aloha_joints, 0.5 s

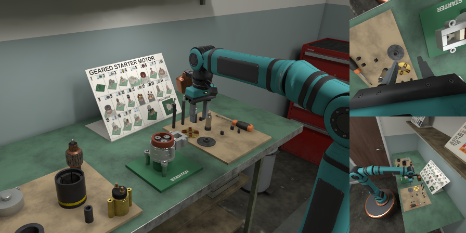R joints 21 -7 103 1 84 -4, 554 -182 140, 0 1 -100, 29 96 1, 51. Base. Camera 8 739 654, 52 -73 -44, -80 -59 4
[0.358, -0.119, 1.792, 0.011, 1.471, -0.063, 0.46, 0.000, 0.000, 0.000]

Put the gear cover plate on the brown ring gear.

[0.455, -0.092, 1.906, 0.004, 1.327, -0.012, 0.46, 0.000, 0.000, 0.000]
